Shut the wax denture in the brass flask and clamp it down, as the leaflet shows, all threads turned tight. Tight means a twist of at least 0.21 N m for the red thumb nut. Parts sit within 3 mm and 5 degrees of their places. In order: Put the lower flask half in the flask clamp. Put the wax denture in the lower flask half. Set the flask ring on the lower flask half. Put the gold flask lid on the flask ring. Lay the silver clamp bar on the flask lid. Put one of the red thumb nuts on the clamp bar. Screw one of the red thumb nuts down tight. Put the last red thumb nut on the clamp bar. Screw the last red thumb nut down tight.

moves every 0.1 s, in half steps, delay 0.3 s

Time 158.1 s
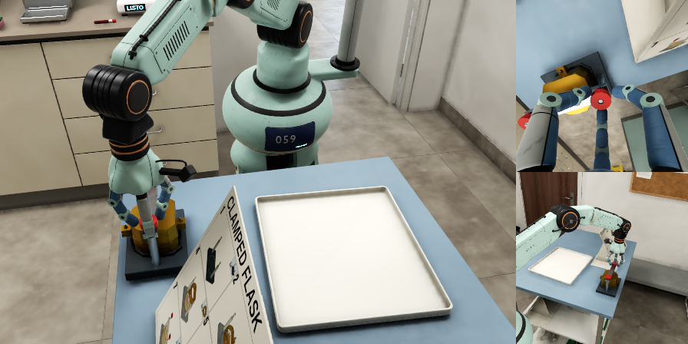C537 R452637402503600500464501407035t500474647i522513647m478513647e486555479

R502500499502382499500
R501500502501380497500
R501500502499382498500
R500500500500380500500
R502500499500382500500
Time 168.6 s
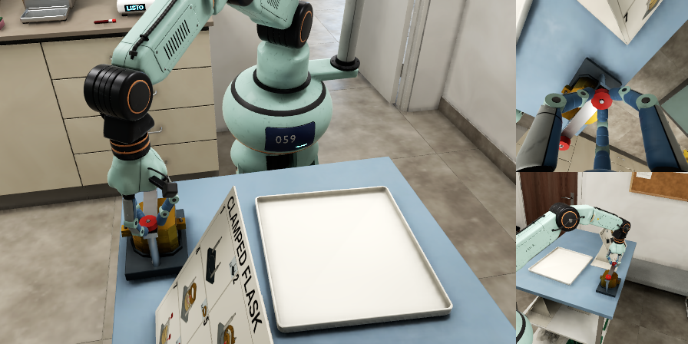C537 R452638402502600498400502491025t500479647i517510646m483511646e486554480

R501498502499618503500
R501498502501618502500
R500500500500618500500
R500500500500618500500
R501498502501612502500
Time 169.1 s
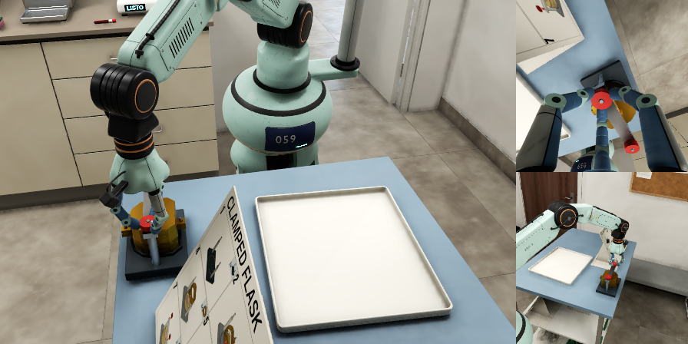C537 R452638403498600498458501591025t500479647i517510646m482510646e488552480

R500500500501568502500
R500500500500524500500i487491493
hold
hold
R500498500500498500500t500511496i490493495m511492495
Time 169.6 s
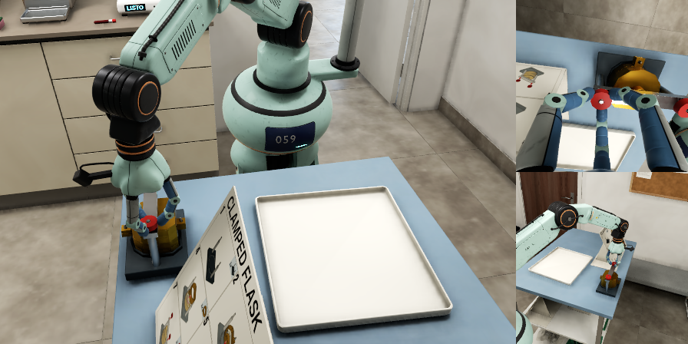C537 R452638403498600499522501598025t500479647i516510646m482510646e488553480

R501498502500496500500t500504499i497498499m504497499
R501500502500492500500t500499500i501500500m499500500
R500500500500484500500t500497500i503501500m497502500
R500500500502446499500t500495499i504502499m496503499
R500500500502404499500i505502500
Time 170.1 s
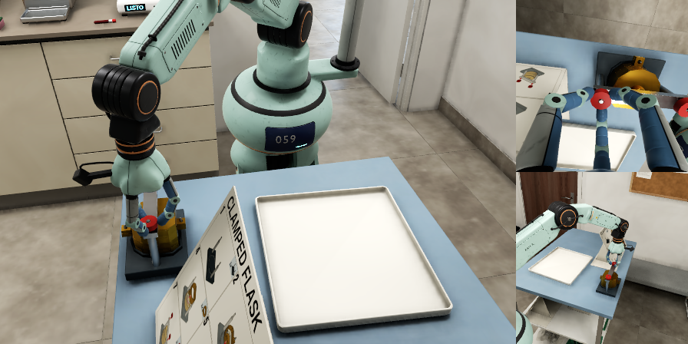C537 R452638403498600499517502599028t500477648i518511647m480511647e488553480

R498500501500384500500t500498499
R498500501499382498500
R500500500499380498500t500501500
R499500498499380498500m501500500
R497500499500380500500
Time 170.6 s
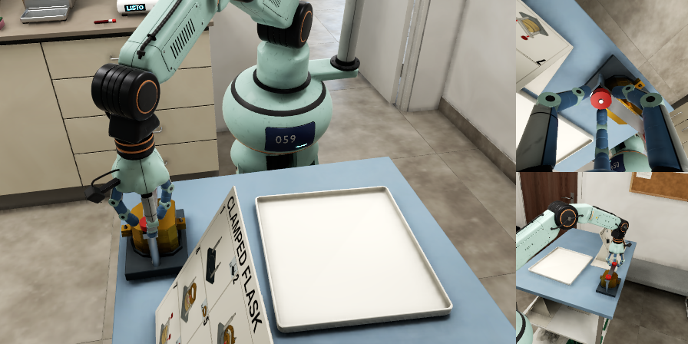C537 R452638403499600498440501580037t500473647i522513646m477513646e488553480

R499500498500382500500
R499500498499380498500
R499500498501382497500
R500500500502382499500
R502502499500382500500
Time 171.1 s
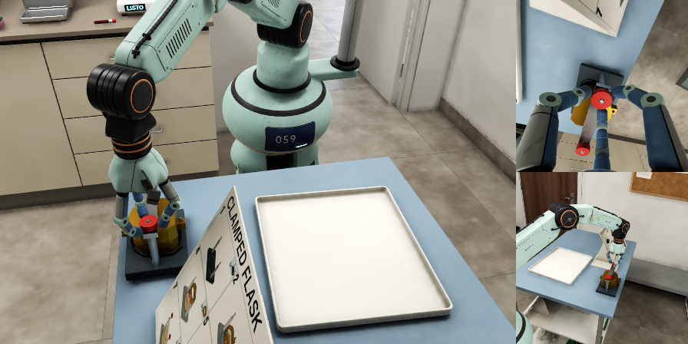C537 R452638402501600497402501481036t500474647i523513647m478513646e487553480

R502500499499380498500
R502500499499380498500
R502500499500380500500
R502500499500382500500
R502500499502382499500
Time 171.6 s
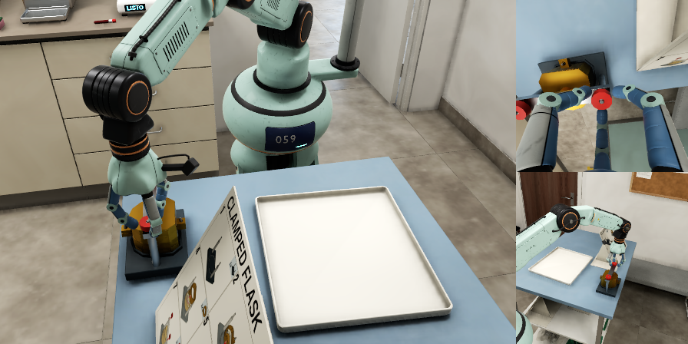C537 R452638402503600500475501403036t500474647i523513647m478513646e486556479

R500500500502380499500
R500500500499380498500
R500500500499382498500
R501500502500382500500
R503502501500382500500
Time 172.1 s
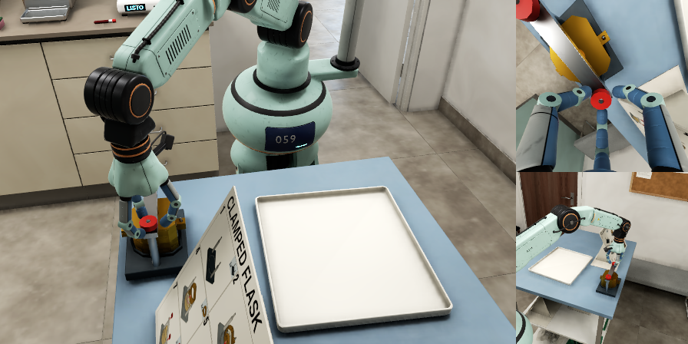C537 R453638402501600502583500444036t500474647i523513647m478513646e487557478

R503500501500380500500
R500500500500380500500
R500500500500384500500
R501500502500390500500
R501498502500432500500
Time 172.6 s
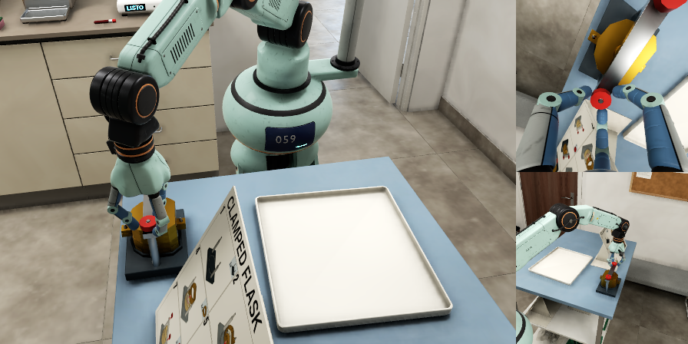C537 R453638402498600502592501540036t500474647i523513647m478513646e488555478

R498500501500476500500
hold
R500500500
R500500500500502500500t500505500i496498500m503498500
R500500500500506500500
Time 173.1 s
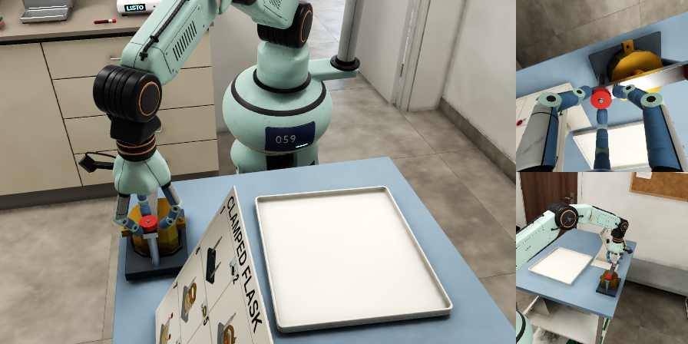C537 R453638403497600500559501581036t500474647i523513647m478513646e488554479

R500500500500518500500t500505500i496497500m503498500
R502500499500552500500t500500499i496497500m503498500
R502500499500588500500i499500500m503498501
R502500499500604500500i500501499m504498500
R500500500500608500500t500506498i493497497m505497497
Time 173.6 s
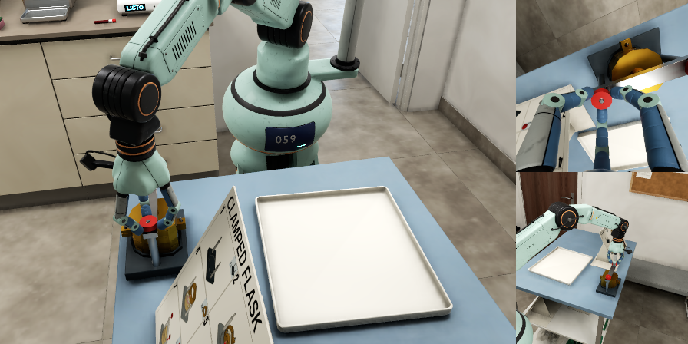C537 R453638402497600501579501561028t500477647i519510647m481511646e488554479

R498500501500606500500t500516494i482490491m515490491
R498500501500608500500t500524489i473484483m525484483
R500500500501606502500t500525487i472483481m528482480
R500500500501606502500i473482481m528483480
R500498500500606500500
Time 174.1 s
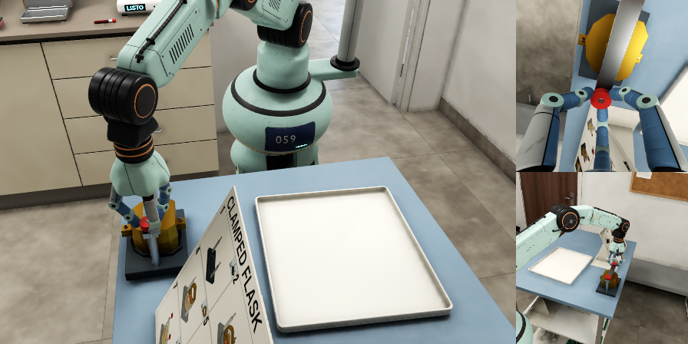C537 R453638402500600502594501465024t500478646i516511646m483510646e487556478

R498498501500608500500i474482481
R499498503500606500500
R501498502500606500500
R501498502500608500500
R501498502500608500500
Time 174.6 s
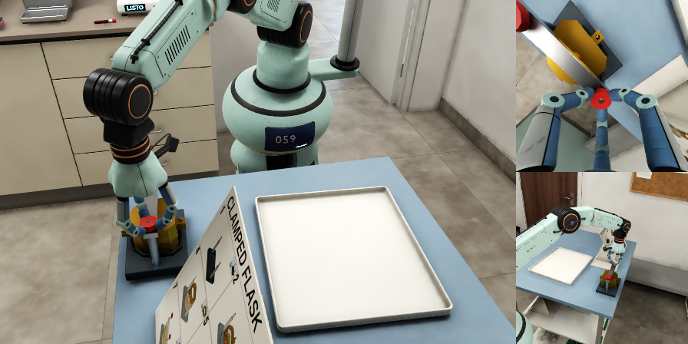C537 R452638402502600502531501405024t500479646i515511646m483510646e486557478

R501498502501606502500i475481481
R501498502501604502500
R503498501498588501500
R503498501498572501500
R503498501500564500500
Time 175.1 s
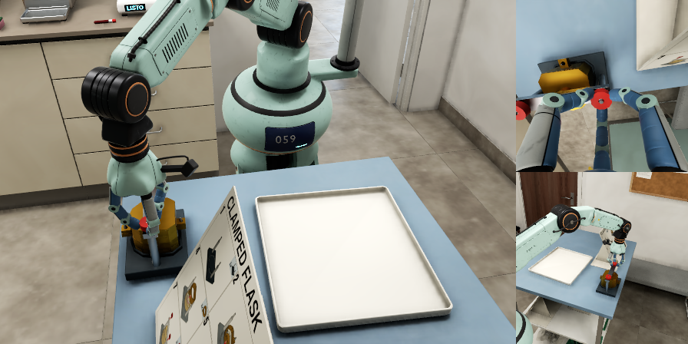C537 R452638402502600500437501423024t500479646i516511646m483510646e486556479

R503498501500562500500
R502498499500562500500
R502498499501562502500
R502498499501562502500
R502498499500562500500
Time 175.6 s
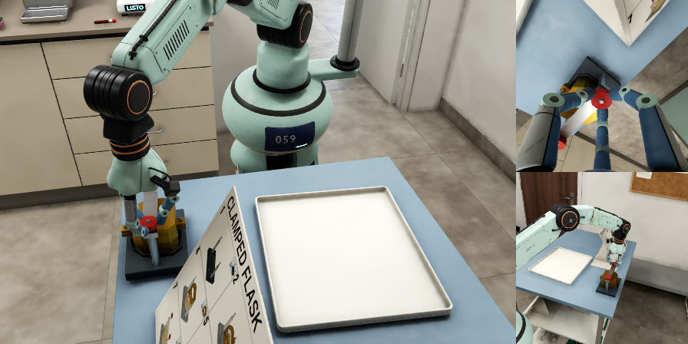C537 R452638403502600498403501475024t500479646i517510646m484511646e486554480

R501498497498562501500t500523488i471483481m524481481
R501498497499560503500
R501498497501546502500i468486480m521477482
R502498499500530500500t500523488i468490481m520476481
R502498499500524500500i468492481m519474481
